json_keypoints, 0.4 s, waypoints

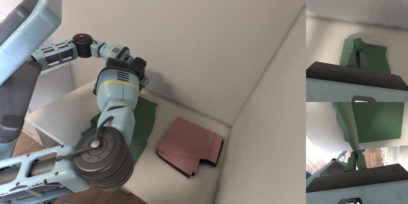R 407 16 1047, -23 13 -96, 62 -74 -25, 8. L 646 307 960, 25 44 -87, 63 -75 -20, 7. Base. Camera 371 -504 1509, 34 72 -61, 93 -33 13
{"right": {"points": [434.1, -0.4, 1163.2, 398.3, 25.8, 1050.8, 415.5, 5.4, 1044.0]}, "left": {"points": [616.8, 254.2, 1063.6, 654.9, 296.6, 957.1, 637.8, 316.7, 962.4]}, "base": [0.0, 0.0, 0.000]}

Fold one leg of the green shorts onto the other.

{"right": {"points": [475.7, -50.8, 1113.6, 431.1, -13.8, 1007.9, 445.5, -30.8, 998.6]}, "left": {"points": [640.2, 225.1, 1038.9, 669.9, 277.6, 934.4, 655.0, 295.1, 941.8]}, "base": [-0.1, 0.0, 0.000]}
